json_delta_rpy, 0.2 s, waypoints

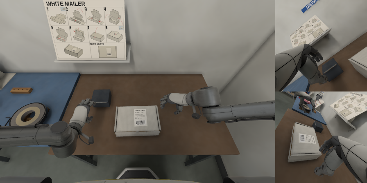R 471 -178 163, 2 6 -100, 56 82 6, 60, tips 12 12 134, 25 88 136, 6 89 136, -12 89 131. L 460 252 168, 57 -3 -82, -82 4 -57, 59, tips 13 -14 134, 24 -88 135, 6 -88 135, -12 -89 131. Base. Head 0 52. Camera 130 0 759, 62 0 -78, 0 -100 0

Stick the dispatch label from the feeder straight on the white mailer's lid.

{"right": {"position": {"x": 13.6, "y": -42.4, "z": 7.1}, "rotation": {"roll": 0.3, "pitch": -1.2, "yaw": -6.9}, "thumb": {"thumb_x": -0.2, "thumb_y": -0.8, "thumb_z": 0.0}, "index": {"index_x": 0.0, "index_y": 0.2, "index_z": 0.0}, "ring": {"ring_x": 0.0, "ring_y": 0.2, "ring_z": 0.0}}, "left": {"position": {"x": 0.0, "y": -0.1, "z": -0.1}, "thumb": {"thumb_x": -0.2, "thumb_y": 0.2, "thumb_z": 0.0}, "index": {"index_x": 0.0, "index_y": -0.2, "index_z": 0.0}, "middle": {"middle_x": 0.0, "middle_y": -0.1, "middle_z": 0.0}, "ring": {"ring_x": 0.0, "ring_y": -0.2, "ring_z": 0.0}}, "base": {"forward": -0.1, "left": 0.0, "turn_left": 0.0}, "head": {"pan": -0.1, "tilt": 0.0}}
